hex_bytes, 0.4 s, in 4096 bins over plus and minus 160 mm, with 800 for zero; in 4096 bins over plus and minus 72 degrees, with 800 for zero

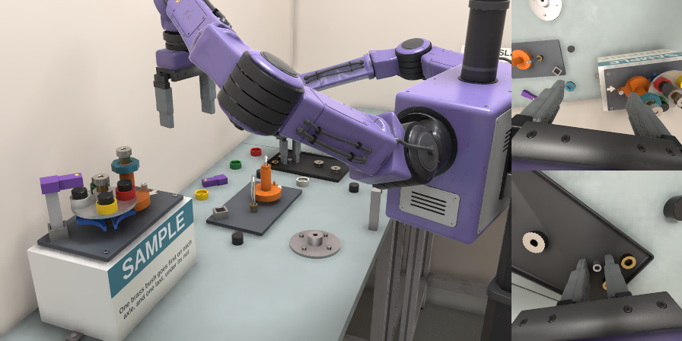R 90 635 1513, 1 100 0, -96 1 -29, 26. L -131 329 1009, 0 100 0, -66 0 -75, 94. Base. Camera 653, -1 41 91, 100 1 0

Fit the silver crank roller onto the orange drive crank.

7FE800807800800800FF8800800800800800800000800800800
